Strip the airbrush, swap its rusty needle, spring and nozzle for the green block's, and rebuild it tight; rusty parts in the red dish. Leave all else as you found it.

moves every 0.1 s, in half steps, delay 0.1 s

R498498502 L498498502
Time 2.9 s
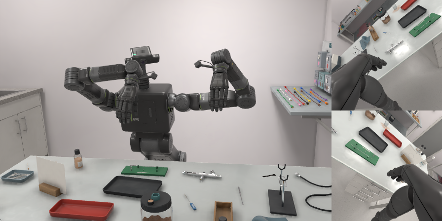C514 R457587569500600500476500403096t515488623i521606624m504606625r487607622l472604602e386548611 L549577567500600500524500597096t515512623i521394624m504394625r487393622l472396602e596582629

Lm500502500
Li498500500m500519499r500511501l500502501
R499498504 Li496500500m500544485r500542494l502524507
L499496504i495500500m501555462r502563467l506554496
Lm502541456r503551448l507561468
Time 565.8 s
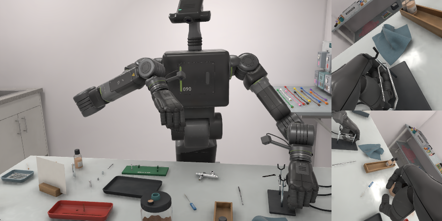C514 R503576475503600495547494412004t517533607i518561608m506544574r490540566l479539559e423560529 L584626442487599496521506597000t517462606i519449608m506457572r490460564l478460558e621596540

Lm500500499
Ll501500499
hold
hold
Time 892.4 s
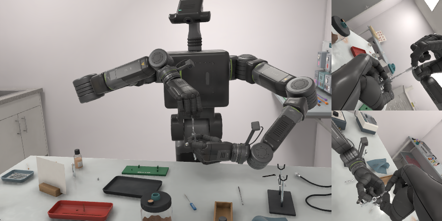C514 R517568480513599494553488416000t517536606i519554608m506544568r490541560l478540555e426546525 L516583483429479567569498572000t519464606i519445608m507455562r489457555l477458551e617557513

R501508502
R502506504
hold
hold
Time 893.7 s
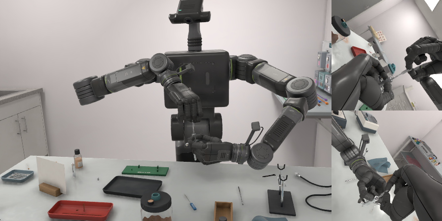C514 R518572480512599494553488416000t517536605i519554608m506545564r490542557l478541552e425549525 L516583483429478567569498572000t518464606i519445608m507455562r489457555l477458551e617557513

R502504504
R501502502
hold
hold
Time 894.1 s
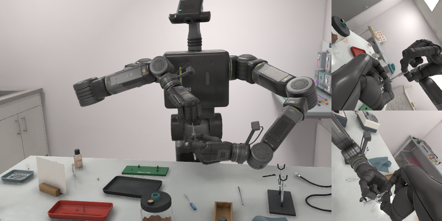C514 R518574480513599494553488416000t517536606i519554608m506545563r490543556l478542552e425549525 L516583483429479567569498572000t518464606i519445608m507455562r489457555l477458551e617557513

hold
R501498502498500501500
R502498504496500502500
R502500504495500502500
R502500504495500502500
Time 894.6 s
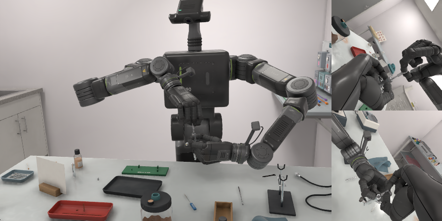C514 R518574480512599492554487417000t517536606i519554608m506545563r490543556l478542552e425549525 L516583483429479567569498572000t518464606i519445608m507455562r489457555l477458551e617557513

R501502502
R501502502499502503500
R499502503
R501500502498500501500
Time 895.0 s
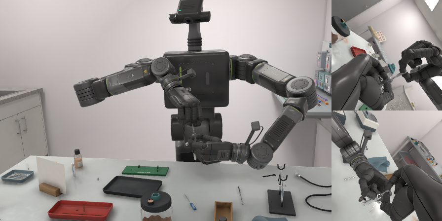C514 R518575480510599490553487416000t517536606i519554608m506545563r490543556l478542551e426550525 L516583483429479567569498572000t518464606i519445608m507455562r489457555l477458551e617557513

hold
hold
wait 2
R500498504
hold
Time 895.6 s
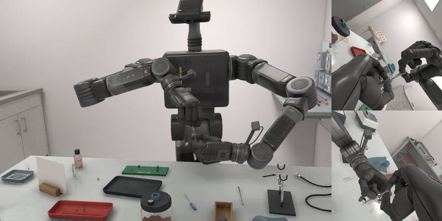C514 R518575480510599490553486417000t517536606i519554608m506545563r490543556l478542551e426550525 L516583483429479567569498572000t518464606i519445608m507455562r489457555l477458551e617557513

hold
R501500502
R501502502
R501502502t501504499i501495496l500500499
R502502504
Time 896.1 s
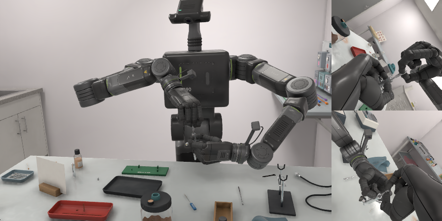C514 R518575480510599490553486417000t517536606i519554608m506545563r490543556l478542552e425550525 L516583483429479567569498572000t518464606i519445608m507455562r489457555l477458551e617557513

hold
hold
R499500503
hold
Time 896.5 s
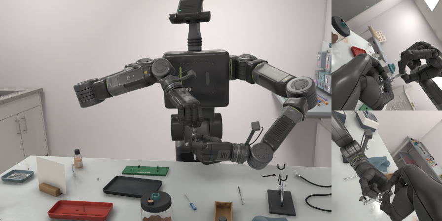C514 R518575480510599490553486417000t517536606i519553607m506545563r489543556l478542551e426550525 L516583483429479567569498572000t518464606i519445608m507455562r489457555l477458551e617557513

hold
R501500502
hold
hold
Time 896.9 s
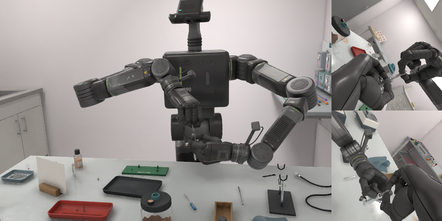C514 R518576480510599490553486417000t517536606i519553607m506545563r489543556l478542551e425550525 L516583483429479567569498572000t518464606i519445608m507455562r489457555l477458551e617557513

hold
R501498502
R501496502
hold
R501496502
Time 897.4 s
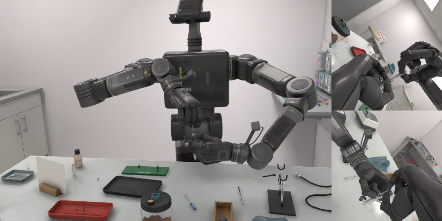C514 R518575480510599490553486417000t517536606i519553607m506545563r489543556l478541551e425550525 L516583483429479567569498572000t518464606i519445608m507455562r489457555l477458551e617557513

hold
Ri501496499
Lt500481489i505521482
hold
hold
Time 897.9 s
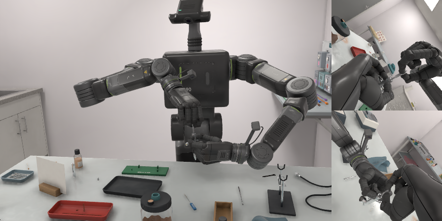C514 R518575480510599490553486417000t517536606i520553608m506545563r489543556l478542551e426550525 L516583483429479567569498572000t518464606i519445608m507455562r489457555l477458551e617557513

hold
hold
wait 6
R500500504
hold
